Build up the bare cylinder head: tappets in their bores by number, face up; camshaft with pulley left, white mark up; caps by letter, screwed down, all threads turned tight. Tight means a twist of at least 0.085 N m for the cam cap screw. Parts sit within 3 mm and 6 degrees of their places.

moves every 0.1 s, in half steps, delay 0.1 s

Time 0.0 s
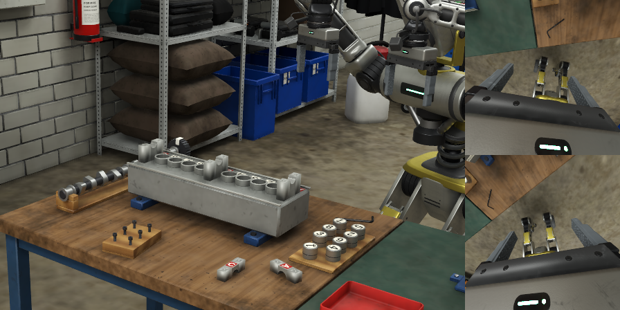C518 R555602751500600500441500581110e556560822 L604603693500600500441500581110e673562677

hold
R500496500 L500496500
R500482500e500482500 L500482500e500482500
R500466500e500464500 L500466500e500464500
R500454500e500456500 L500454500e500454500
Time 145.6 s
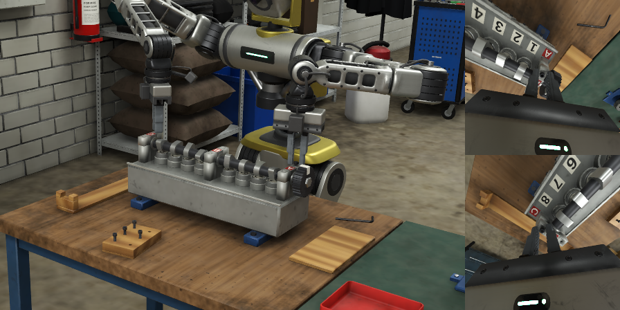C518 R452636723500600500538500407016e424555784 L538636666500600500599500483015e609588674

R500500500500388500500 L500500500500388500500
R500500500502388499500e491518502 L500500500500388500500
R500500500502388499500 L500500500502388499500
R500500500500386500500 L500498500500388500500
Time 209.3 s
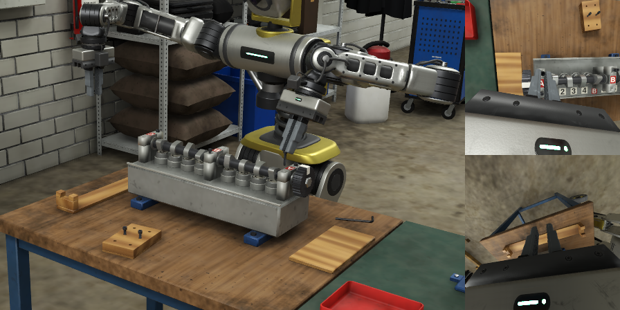C518 R404625767500600500566500575018e417577838 L531626655467590471433500574008e619590681

hold
L500508500
L500516500
L500518500
L500516500
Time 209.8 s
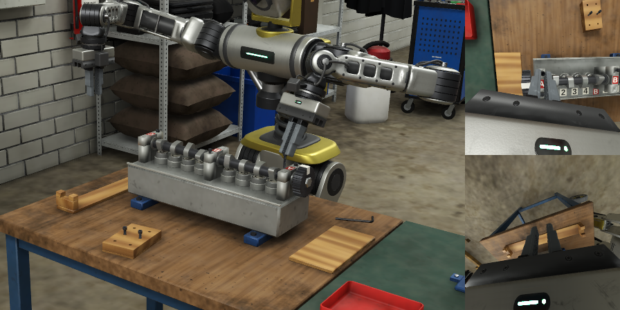C518 R404625767500600500566500575018e417577838 L530628655467590471433500574008e619590681

L500514500
L500512500
L500508500
hold
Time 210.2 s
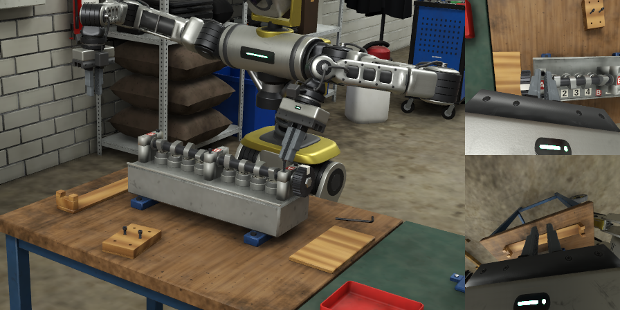C518 R404625767500600500566500575018e417577838 L530631655467590471433500574008e619590682

hold
hold
R502484499500498500500 L500508500
R509472492500492500500 L500518500
R531472469500472500500 L500522500
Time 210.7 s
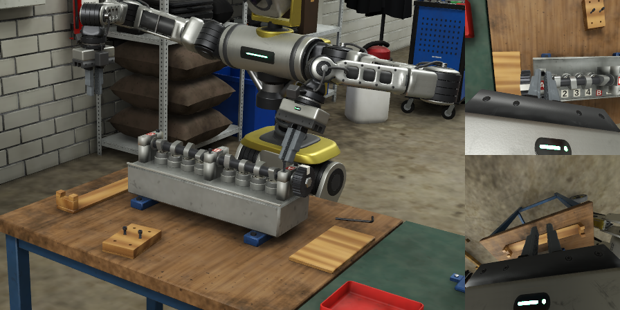C518 R404624767500600500566500576018e417577837 L530631655467590471433500574008e619590682

R556484445500452500500e493466451 L500522500
R571498429502438499500e491462437 L500514500
R577504427500434500500e492468428 L500504500500500500510
R577508427500432500500e494474424
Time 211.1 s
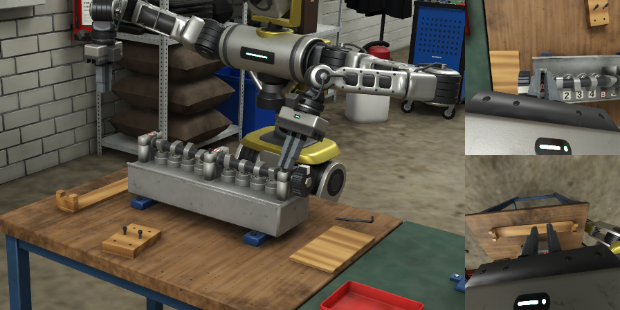C518 R415620756500600500539500592018e415571828 L530636655467590470433500574009e620591682

R576510426500432500500e497478416 L501498502
R577510424499432498500e502482412 L505486503
R577510424499432498500e506484408 L509470508
R576510426499432498500e512488406 L512450511503494500500
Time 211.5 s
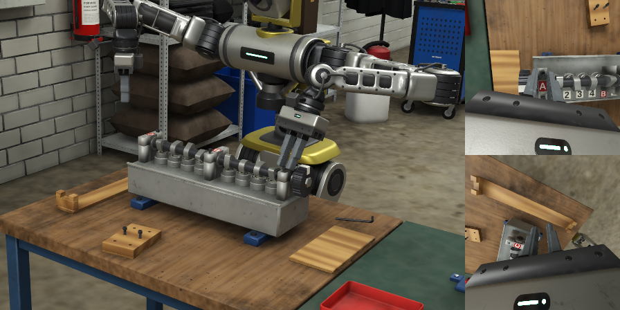C518 R431622740500600500488500599018e415565810 L531634656468590471433500574018e620591682

R576508426499434498500 L512438511508486501500
R576508426500434500500 L505456506519462505500
R576510426500432500500 L500482500528440508500
R576510426499432498500 L496500495532428510500
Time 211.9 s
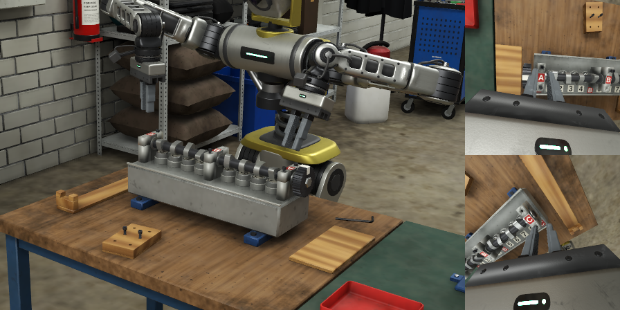C518 R450624722500600501436499577018e420564784 L533623658471592473419491558018e618589681

R576510426499432498500e543506411 L496502495532426507500
R576508426500432500500 L496502498531424505500
R576510426500432500500 L496502498527424504500
R576510426499432498500 L497502497525422502500e473484484
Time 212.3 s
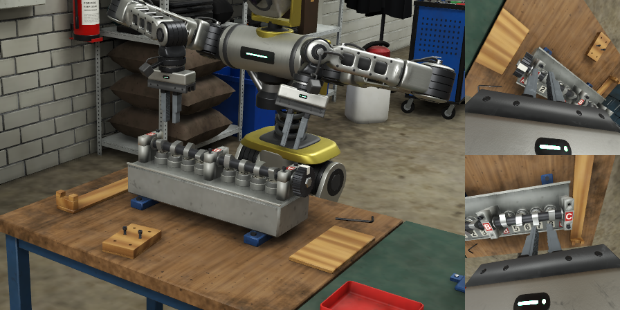C518 R466626705500600501407500536018e431567764 L532624657479596481402480503018e612587676

R576510426497434500500 L496500495524422501500
R574508427497434500500 L496498495523422499500
R568508432500438500500 L497502497521422498500
R550510450500456500500 L497504497519422497500
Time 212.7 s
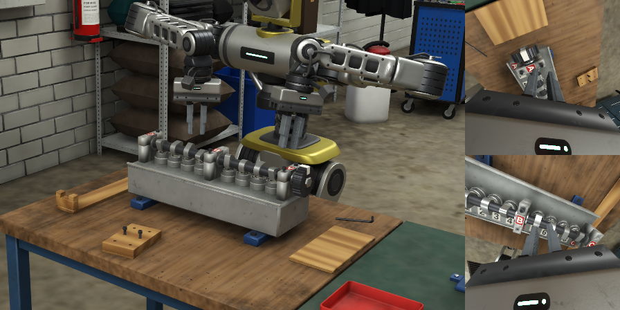C518 R480628691500600500400500493018e442571752 L531624656488599488414483453018e608585673

R529514473497474500500 L497504497516420494500
R509510489497488500500 L496510498515422493500
R500504497 L496520498514426491500e478490490
L497528497508448494500
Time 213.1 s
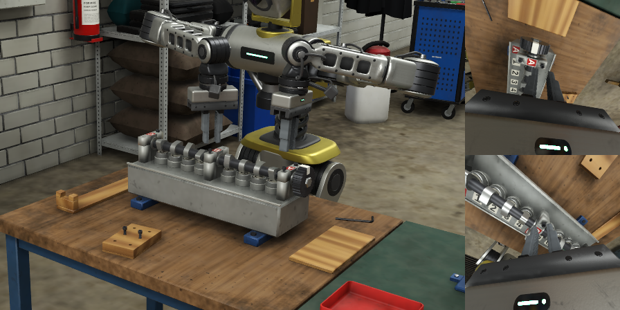C518 R488630684500600500405500470018e451574745 L531625655496600496454495411018e603584670

L499528498503474497500
L500518500502490499500
L500506500
hold
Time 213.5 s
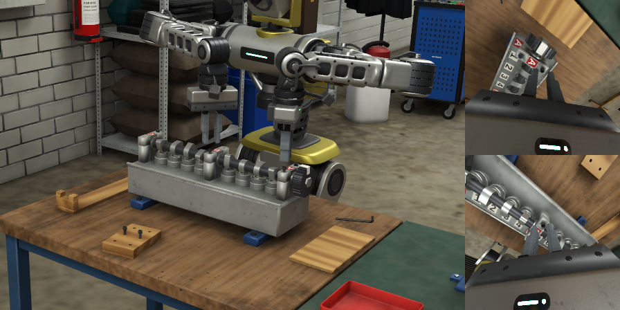C518 R488630684500600500405500470018e450574745 L530630655500600500479500402018e601583669

hold
R500508500 L500508500
R499516498 L498516501
R497522500 L497522500
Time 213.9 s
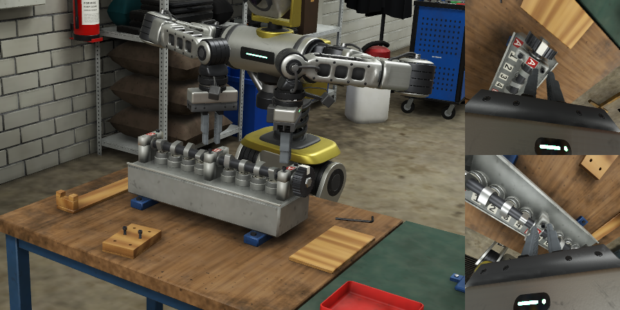C518 R488632684500600500405500470018e450575745 L530632655500600500479500402018e601584669

R499520498 L499520498
R500518500 L500518500
R500516500 L500516500
hold
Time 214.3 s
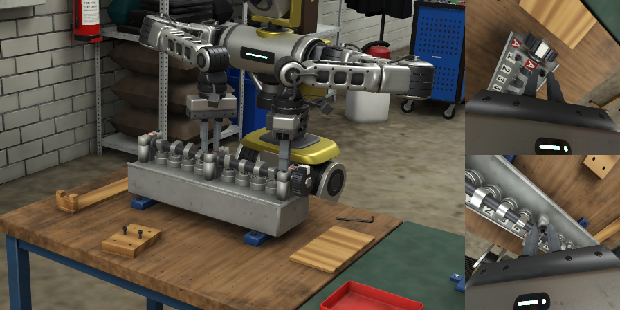C518 R488636684500600500405500470018e450577745 L530636655500600500479500402018e601585669

L500502500
hold
hold
R500500500500500500482 L500500500500500500482
hold
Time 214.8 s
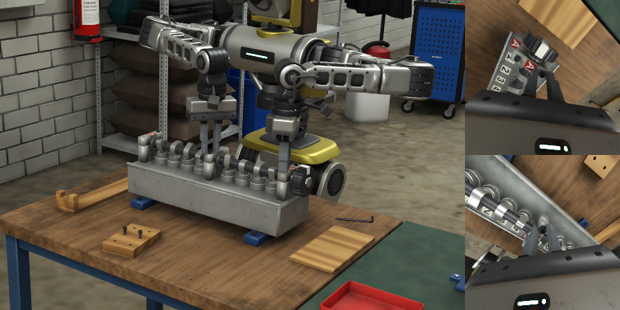C518 R487636684500600500405500470009e450577745 L530636655500600500479500402010e601585669

hold
hold
hold
hold
R500502500500508500500 L500502500500508500500
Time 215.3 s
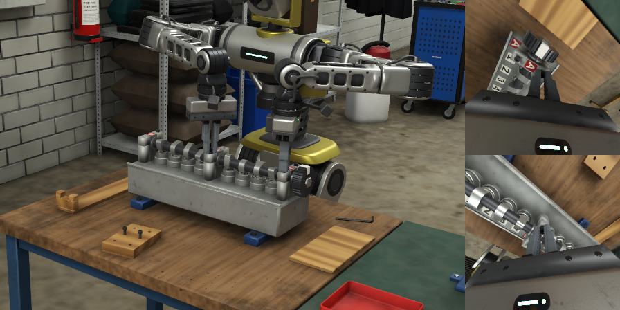C518 R487636684500600500405500470009e450577745 L530636655500600500479500402008e601585669

R500502500500546500500e503490500 L500502500500546500500
R500502500500588500500 L500502500500588500500
R500502500500608500500 L500502500500608500500
R500502500500612500500 L500502500500612500500
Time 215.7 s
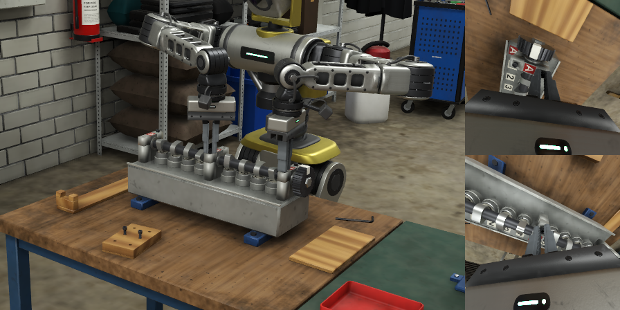C518 R487636684500600500401500513009e450575745 L530636655500600500439500421008e601585669

R500502500500612500500 L499502498500612500500
R502502499500612500500e508484501 L499502498500612500500e502496499
R502502499500612500500 L499502498498612501500
R502502499500612500500 L499502498500612500500
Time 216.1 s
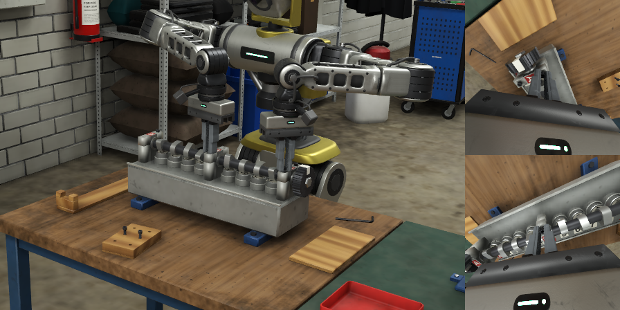C518 R487636684500600500435500576009e451573745 L530636655500600500402500481008e601586669

R502502499500612500500 L499502498500612500500
R502502499500612500500 L499502498500612500500
R502502499500612500500e511480501 L499502498500612500500e500498500
R502502499500612500500 L499502498501612502500
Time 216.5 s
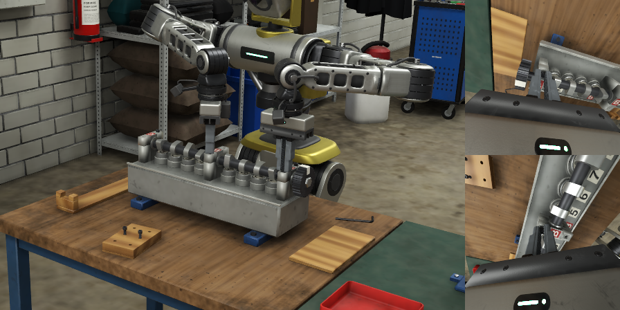C518 R487636684500600500513500599009e452570746 L530636655500600500420500560008e601586669

R502502499500612500500 L499502498501612502500
R500502497500612500500 L499502498500612500500
R500502497500612500500 L499502498500612500500
R500502497500612500500e518478503 L499502498500612500500e500496500
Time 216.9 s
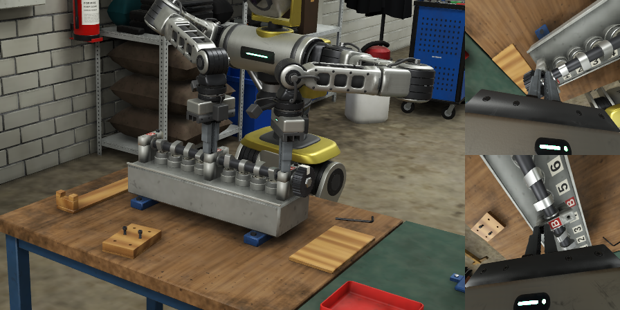C518 R487636684500600500582500557009e455566746 L530636655500600500490500600008e601587669

R500502497498612501500 L497502500500612500500
R500502497498612501500 L497502500500612500500
R500502497500612500500e510490499 L498502501500612500500
R500502497500612500500 L498500501500614500500
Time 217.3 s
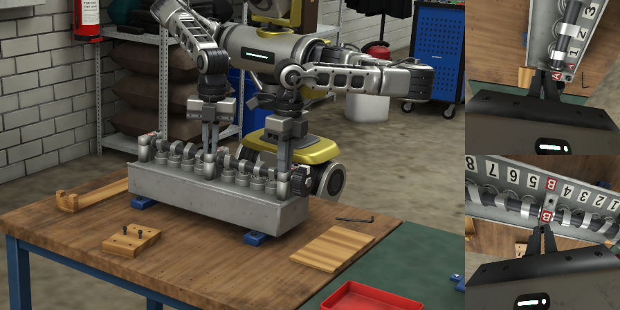C518 R487636684500600500595500468009e459561746 L530636655500600500574500567008e601587669

R500502497500612500500e500502500 L498500501500614500500
R499502498498612501500 L500500500500612500500
R499502498498612501500e499504498 L500500500500612500500e500496500
R499502498500604500510 L500500500500604500510
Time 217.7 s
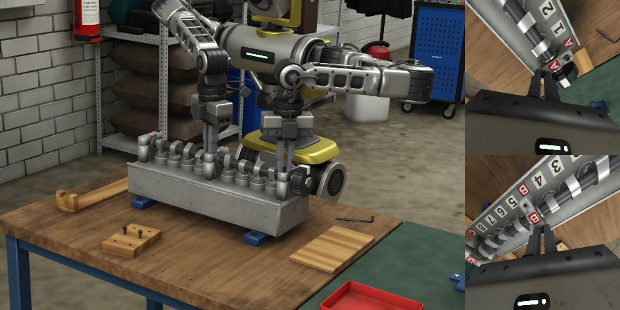C518 R488636684500600500549500413009e459560747 L530636655500600500600500500008e601587669

R499502498500566500507 L500500500500566500507
hold
L500500500500504500500
R500498500500500500500
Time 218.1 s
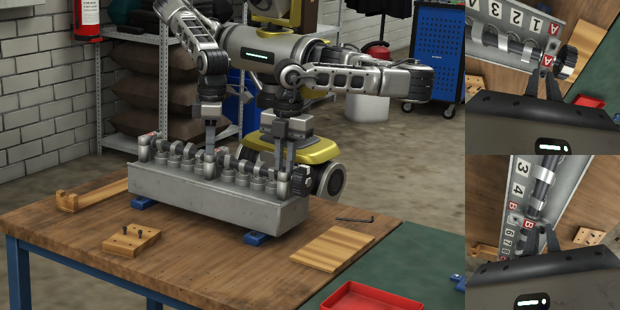C518 R488637684500600500501500400016e460560746 L530636655500600500588500452015e601587669

hold
R500496500500492500500 L500498500500492500500
R500496500500456500500 L500498500500456500500
R500498500500418500500 L500498500500416500500
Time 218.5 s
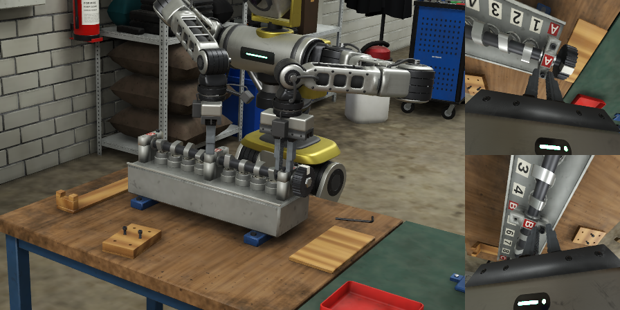C518 R488636684500600500503500400016e460560747 L530636655500600500588500453015e601587669

R499502498500398500500 L500500500500398500500
R500502500500394500500 L500500500500394500500e497494500
R500500500500394500500 L500500500500394500500
R500500500500396500500 L500500500500394500500
